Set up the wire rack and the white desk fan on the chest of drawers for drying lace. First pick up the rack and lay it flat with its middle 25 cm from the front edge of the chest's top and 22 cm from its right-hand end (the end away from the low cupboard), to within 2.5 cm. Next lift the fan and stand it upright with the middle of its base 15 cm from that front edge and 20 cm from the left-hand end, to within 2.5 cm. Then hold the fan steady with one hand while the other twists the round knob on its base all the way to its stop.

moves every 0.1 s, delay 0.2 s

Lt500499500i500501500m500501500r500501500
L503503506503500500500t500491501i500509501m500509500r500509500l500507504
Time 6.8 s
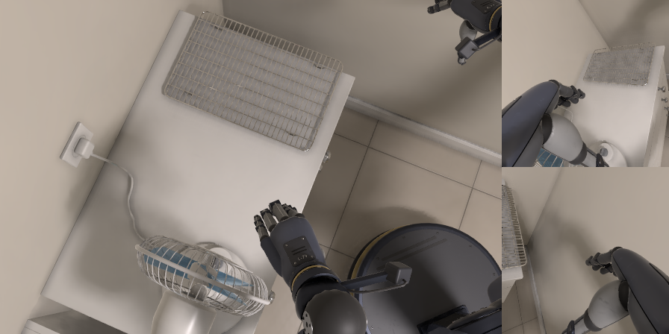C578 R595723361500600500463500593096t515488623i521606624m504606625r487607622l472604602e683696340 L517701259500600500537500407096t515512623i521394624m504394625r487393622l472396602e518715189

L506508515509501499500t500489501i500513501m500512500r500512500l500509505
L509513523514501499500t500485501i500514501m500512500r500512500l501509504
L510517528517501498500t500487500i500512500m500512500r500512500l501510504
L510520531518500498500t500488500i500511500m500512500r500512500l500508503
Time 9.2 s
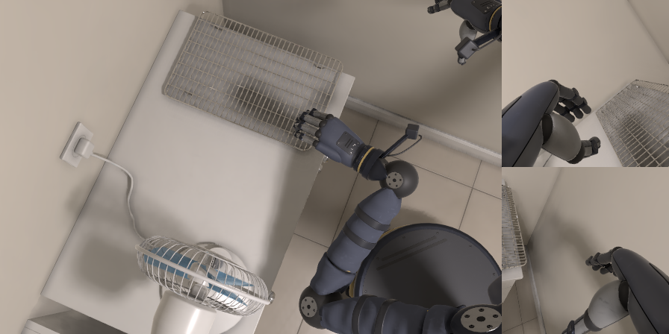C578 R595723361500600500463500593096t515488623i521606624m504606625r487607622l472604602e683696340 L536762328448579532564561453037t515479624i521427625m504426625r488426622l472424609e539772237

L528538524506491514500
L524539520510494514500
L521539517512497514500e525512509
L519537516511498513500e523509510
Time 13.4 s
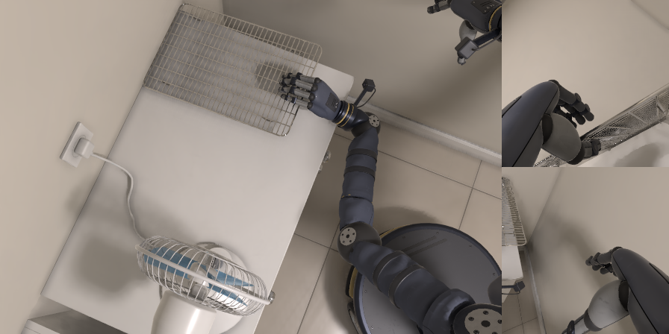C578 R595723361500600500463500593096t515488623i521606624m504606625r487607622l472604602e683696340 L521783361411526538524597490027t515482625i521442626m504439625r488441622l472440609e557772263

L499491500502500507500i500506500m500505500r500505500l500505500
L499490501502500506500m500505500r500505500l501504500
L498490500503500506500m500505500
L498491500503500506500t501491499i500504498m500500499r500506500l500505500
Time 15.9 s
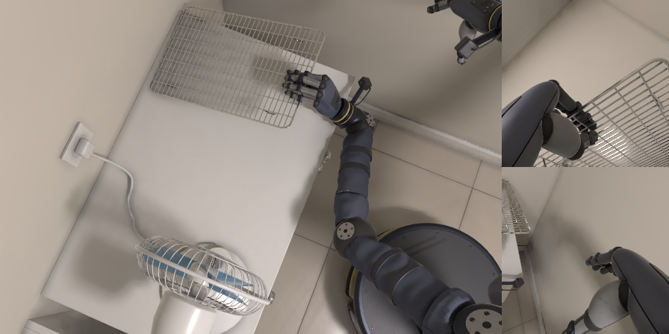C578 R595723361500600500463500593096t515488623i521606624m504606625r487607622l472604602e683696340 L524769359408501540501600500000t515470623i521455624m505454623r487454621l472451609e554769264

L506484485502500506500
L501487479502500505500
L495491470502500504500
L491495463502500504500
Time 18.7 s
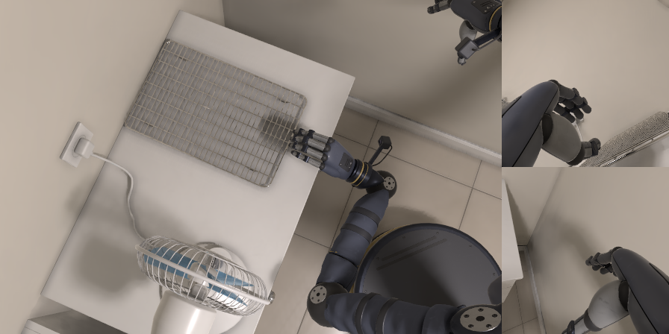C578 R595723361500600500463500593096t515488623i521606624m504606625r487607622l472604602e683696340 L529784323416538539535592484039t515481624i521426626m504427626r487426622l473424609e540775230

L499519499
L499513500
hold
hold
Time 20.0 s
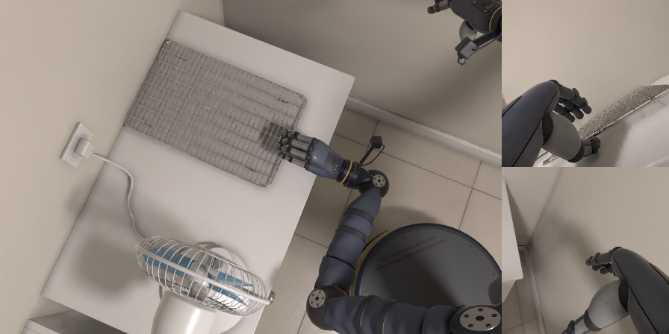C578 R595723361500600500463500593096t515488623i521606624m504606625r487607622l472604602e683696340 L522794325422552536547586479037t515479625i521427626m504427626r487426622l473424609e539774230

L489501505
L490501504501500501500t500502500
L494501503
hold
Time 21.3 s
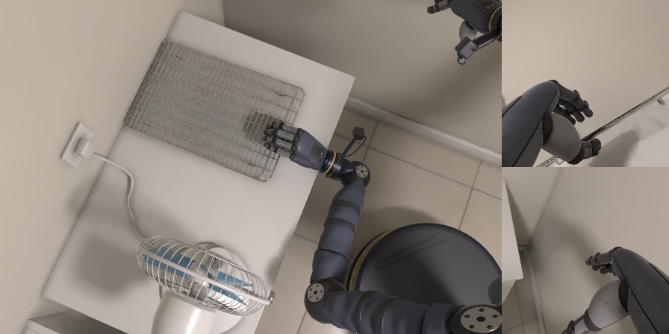C578 R595723361500600500463500593096t515488623i521606624m504606625r487607622l472604602e683696340 L512788331416538538534593484032t515482625i521435625m504435625r487434622l473432609e539772234

L492484504504500509500i500505500m500504500r500505500l500505500
L494485503503500508500t500499500i500505500m500504500r500505500l500505500
L494485502503500506500i500505500m500504500r500505500l500505500
L495487502502500505500i500505500m500504500r500505500l500505500
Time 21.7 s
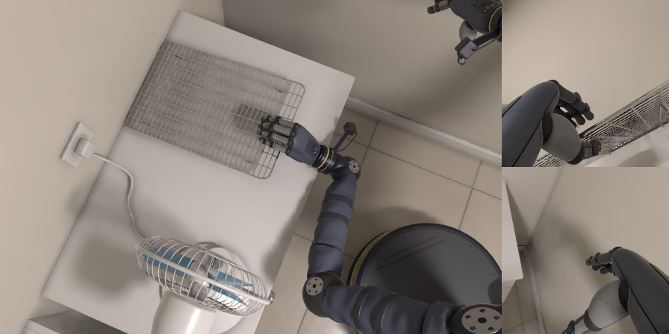C578 R595723361500600500463500593096t515488623i521606624m504606625r487607622l472604602e683696340 L508781334412524540522597490027t515482625i521441625m504440625r487440622l473438609e537770237

L496488502502500505500i500505500m500504500r500505500l500505500
L497489502502500504500i500505500m500504500r500505500l500505500
L498493501i500504500m500505501r500504500l500504500
L499497500m500505501r500503500
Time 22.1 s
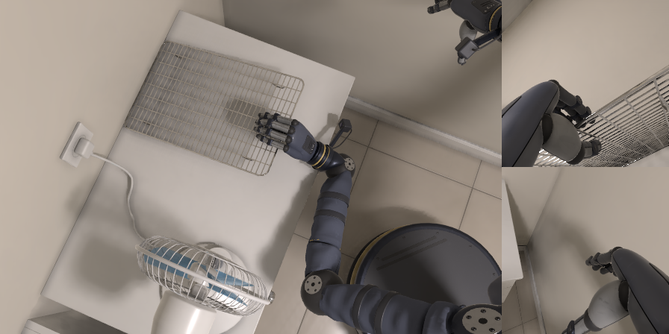C578 R595723361500600500463500593096t515488623i521606624m504606625r487607622l472604602e683696340 L506776334410517541515599493022t515483625i521447626m504444625r487446622l473444609e536769238

Lt501490499i499502499m500500499r500504500l500504500
Lt501480497i499507497m500501498
Lt502469492i499512495m500503497
Lt503467488i499514493m501506497
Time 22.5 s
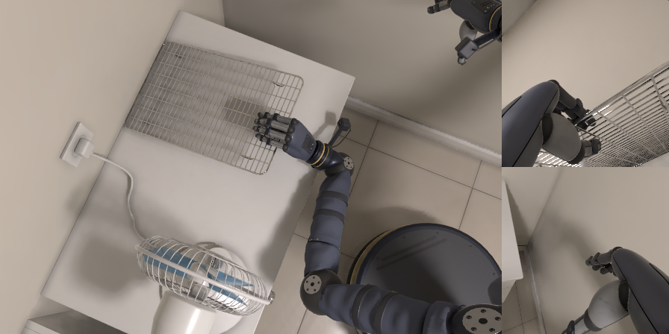C578 R595723361500600500463500593096t515488623i521606624m504606625r487607622l472604602e683696340 L506775334410516541515599493012t515476624i521451624m504448625r487451622l473449609e536769238

Lt503475490
Lt503474490i497518491m501506498r501506497l500502500
Li499519491m500507498
Lt504473489i499520490
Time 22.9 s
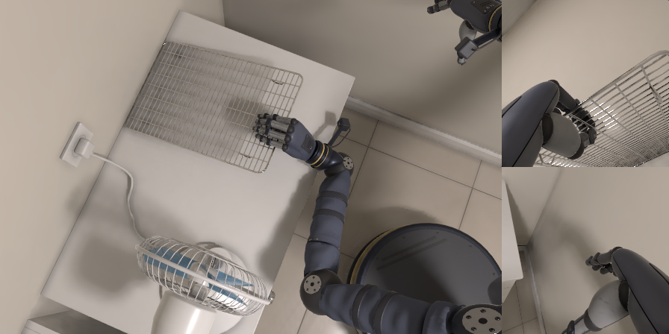C578 R595723361500600500463500593096t515488623i521606624m504606625r487607622l472604602e683696340 L506775335410516541515599493000t515467623i519453624m505451623r487451622l473450609e536769238

hold
L500499500500500501500t503471488i497517491
L502494499501500503500
L505488497503500506500
L507485496504500508500
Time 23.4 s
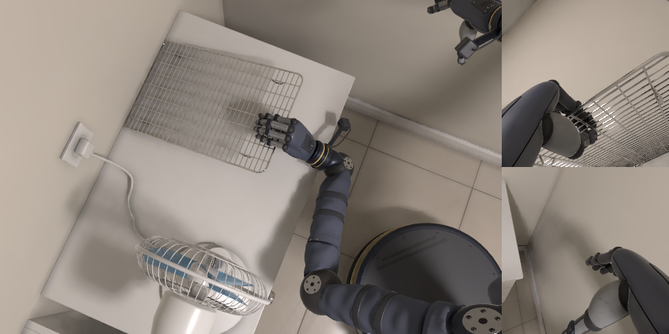C578 R595723361500600500463500593096t515488623i521606624m504606625r487607622l472604602e683696340 L506775335410515541514599493000t515468623i521454624m504453623r487453621l473451609e536768238

L508484496504500508500
L509484497504500508500i497518490r501503499l501502499
L511485497504500508500
L515490497504500507500
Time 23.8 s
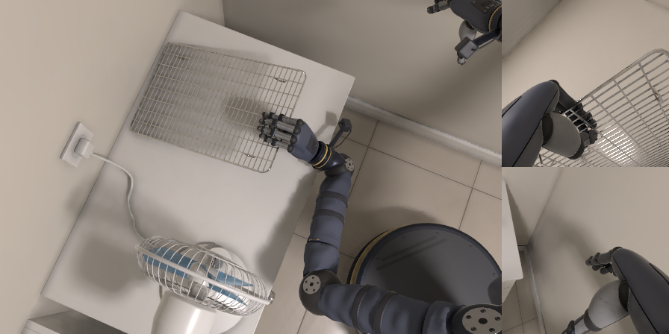C578 R595723361500600500463500593096t515488623i521606624m504606625r487607622l472604602e683696340 L509769333409504542504600498000t515468623i521454624m504453623r487454621l473451610e535768237

L518496497503500506500
L517504498
L514510499500500501500e505504504
L508515499499499498500
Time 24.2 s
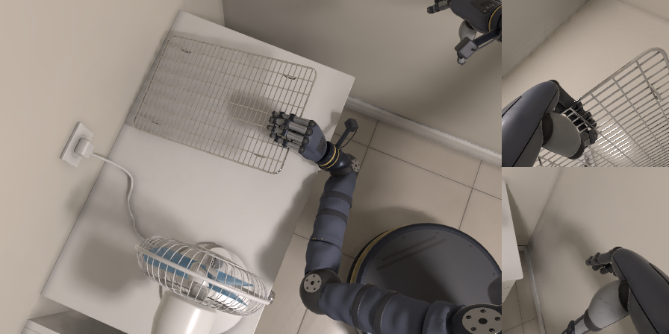C578 R595723361500600500463500593096t515488623i521606624m504606625r487607622l472604602e683696340 L515765332409495542496600502000t516468623i521454624m504453623r488454621l473451609e537769238

L503517499499499497500
L502518499499500497500
L501517499499500497500
L501512499499500498500
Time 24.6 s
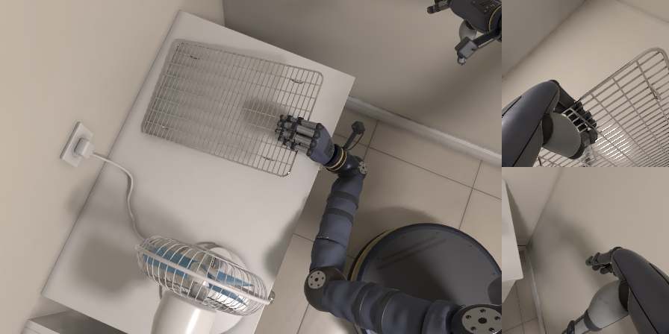C578 R595723361500600500463500593096t515488623i521606624m504606625r487607622l472604602e683696340 L518773332409500541500600500000t516468623i521454624m504453623r488454621l473451609e540772239

hold
hold
hold
hold
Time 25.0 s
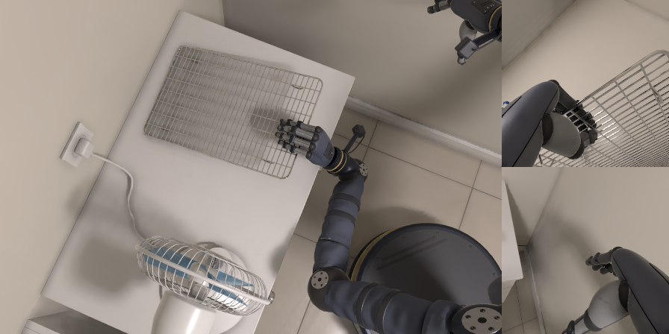C578 R595723361500600500463500593096t515488623i521606624m504606625r487607622l472604602e683696340 L518777331409503541502600499000t515468623i521454624m504453624r488453622l473451609e541773239

L500499500501500499500
L501499500
hold
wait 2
L501504500498500496500t502482494i498512494m500503498r500502499l500501500
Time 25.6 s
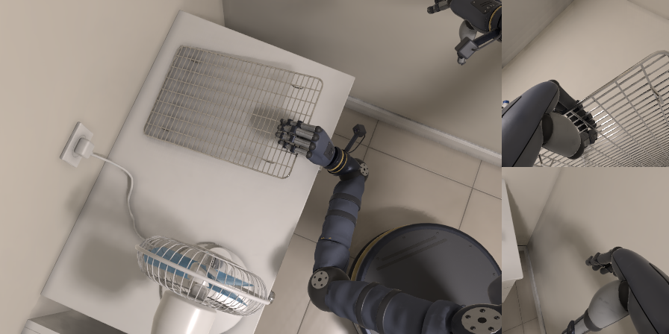C578 R595723361500600500463500593096t515488623i521606624m504606625r487607622l472604602e683696340 L519777332409504541503600499000t515468623i521454624m504453624r488453622l473451609e541773239

L503509499496500491500t500497499i500502499m500501499r500501500l500501500
L504512498495499488500t500501500i500499500m500499500r500499500l500499500
L504513498494499486500t500502499i499496500m500497500r500497500l500497500
L505512498493499485500t500502500i500495501m500496501r500495500l500495500
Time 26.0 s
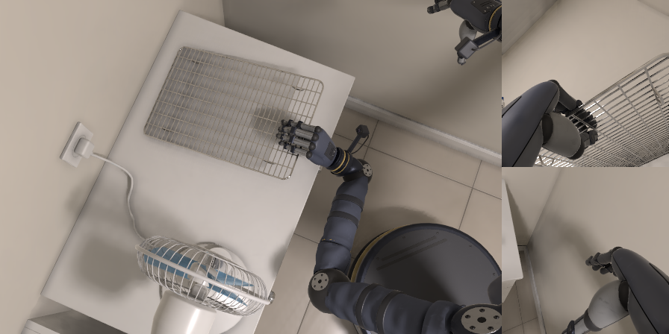C578 R595723361500600500463500593096t515488623i521606624m504606625r487607622l472604602e683696340 L519781331410516540514599494002t515470624i522454624m504453623r487453622l473451609e541774237

L506510498494500485500t500504500i500490501m500490501r500493500l500492500
L507509497494500484500t500512500i500483501m500484501r499476502l498480500e498500495
L507508497493500484500t500519500i500473501m500481501r500474501l499475500e498499496
L507508497493500485500t500519500i500480501m500480501r501481499e499500496
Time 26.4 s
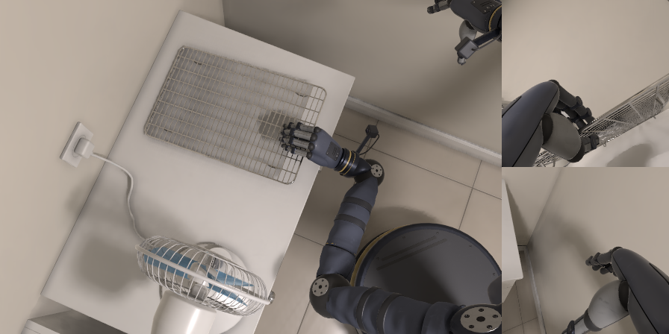C578 R595723361500600500463500593096t515488623i521606624m504606625r487607622l472604602e683696340 L522787330416540537537592484019t515477624i521443625m504443624r487443622l473441609e541775235

L509508496494500485500t500514500r501492498l501489500e500501496
L510507495494500485500t500507499r500497499
L511506495494500486500t500501499
L513506494495500488500t500501500
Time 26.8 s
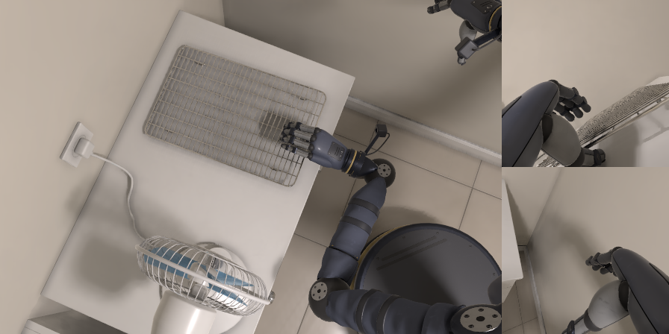C578 R595723361500600500463500593096t515488623i521606624m504606625r487607622l472604602e683696340 L526791328427561532556579476057t515495624i521424626m504423625r488423621l473420610e541775233

L515505494496500491500t499501500
L517504493497500494500t499502501
L516503493498500497500
L510502496t499504501
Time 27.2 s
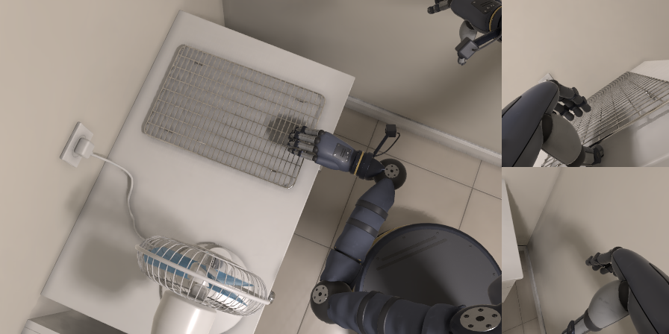C578 R595723361500600500463500593096t515488623i521606624m504606625r487607622l472604602e683696340 L532793326437572528566569472051t515489624i521423626m504423625r487422621l473420610e543776233

hold
L501502500t499506500
hold
R498500499 L500499500t500513500i500494500m500495500r500495500l500495500
R490498492496502503500 L500487500t500522499i500487500m500488500r500488500l500491499
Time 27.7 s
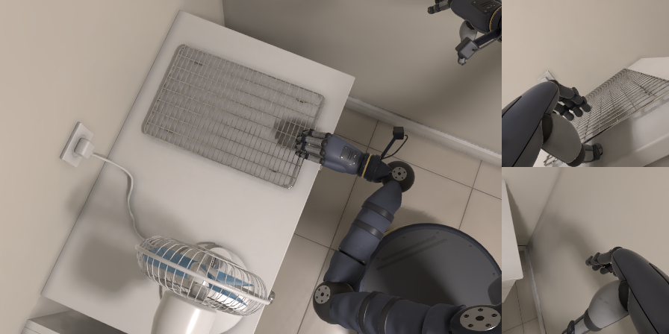C578 R595723361500600500463500593096t515488623i521606624m504606625r487607622l472604602e683696340 L535793324437573527567568471049t515487624i521423626m504423625r487422621l473420610e544777232

R481496483492504506500 L497474498500499499500t500523498
R474494476489507507500 L484466492499498495500t500510499i500493499e485486498
R471493472487510508500 L471466484498496491500t500494500e478481491
R470492470487511507500 L460473478497495487500t500488501e476480484
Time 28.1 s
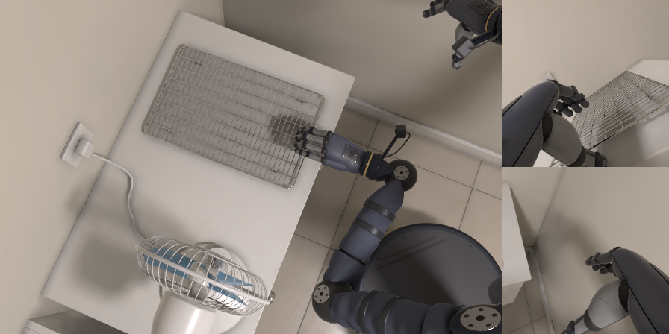C578 R590722356494600492466505594096t515488623i521606624m504606625r487607622l472604602e677696338 L534786324439574527569567471081t515508623i521412626m504412625r487411622l473412609e540774232

R472492472486511506500 L455482474497494485500t500489501e478481477
R477492478486511506500 L457489468501493485500e481482468
R482494483485510505500 L463493462506492487500e485483460
R487495488485510504500 L474497460511491491500e490485454
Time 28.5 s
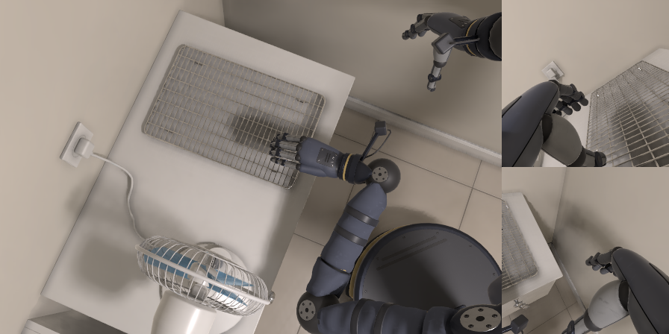C578 R577718344481595474481522596096t515488623i521606624m504606625r487607622l472604602e666696334 L517776314453586520582551475072t515497624i521411625m504411625r487410621l473411609e531766222

R490495492484510503500e493493494 L483501461514491494500
R493496495484509503500e499487496 L489504462516492496500
R494496497484509503500e501486496 L494505464517493498500
R495497497484509503500e500490497 L498505466517493499500
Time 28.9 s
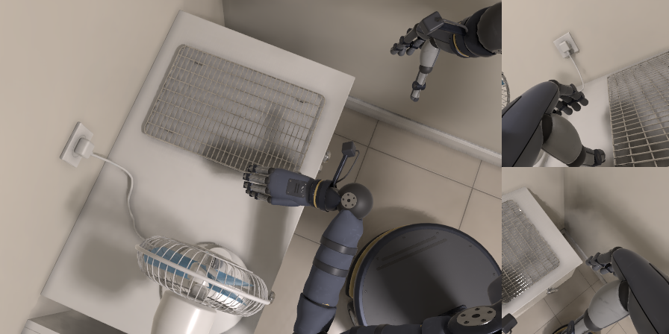C578 R570716338471585457493543590096t515488623i521606624m504606625r487607622l472604602e662693331 L507776297462588529591542494070t515496625i521411625m504411625r487410621l473411609e528759201

R495497497484509503500e500493498 L500507468517493500500
R495497498484509503500e500492498 L501508469517492501500
R494497498484509503500e501492497 L502508469517493501500e523502463
R495497497484509503500e501494498 L502508468517493501500e528504463
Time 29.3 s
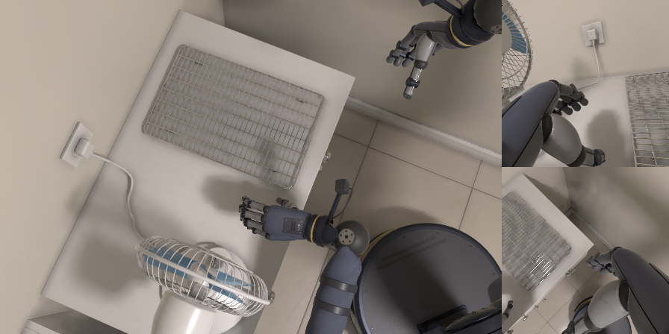C578 R567714336460571442502564577096t515488623i521606624m504606625r487607622l472604602e662689330 L506778283459578548591539513070t515496625i521411625m504411625r487410621l473411609e532754183

R495497497484508503500e501496499 L501508467518493501500e531502463
R495498498484508503500e501502501 L499507467518494502500e534501464
R495499497484509503500e502506503 L498506466518495503500
R495499497484509503500e502505503 L495504465518496503500e551506466
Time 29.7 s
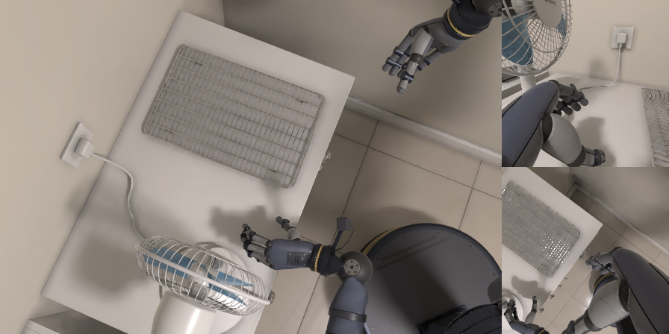C578 R564712335449554433508580559096t515488623i521606624m504606625r487607622l472604602e662688330 L506780270453563562588534532070t515496625i521411625m504411625r487410621l473411609e545755167

R495498497483509503500e503505503 L493502464518497503500e565513469
R496497496483509503500e503509505 L489500461518498505500e574516476
R496498496484508503500 L484498459518499506500e577519487
R495499497485508503500 L479494460516501507500e572522500
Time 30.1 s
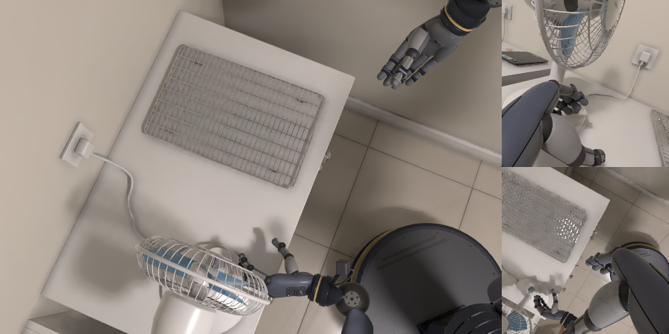C578 R561711333438534430510593536096t515488623i521606624m504606625r487607622l472604602e663691331 L503781255447542574585527545070t515496625i521411625m504411625r487410621l473411609e570759153

R495499497485508502500 L474491461514504508500e567532519
R496499497486507502500 L473490465512505509500e563550545
R496499497487507502500 L475491468510504508500e549561571
R496499498487507502500 L477493471509504506500e525553577
